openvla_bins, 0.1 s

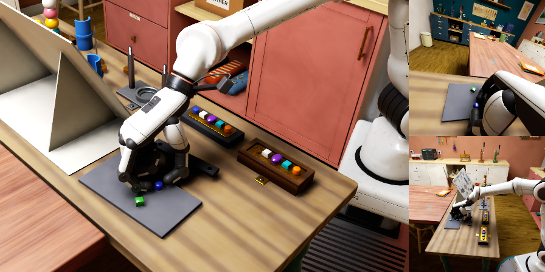R -90 103 925, 9 93 34, -90 22 -37, 10, tips 25 44 155, 25 89 156, 9 61 105, -14 57 93, -31 55 85. Camera 1448, 6 -79 -61

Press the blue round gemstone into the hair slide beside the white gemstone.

128 128 128 128 128 128 20 128 128 128 128 128 128 128 128 128 128 128 128 128 128 128
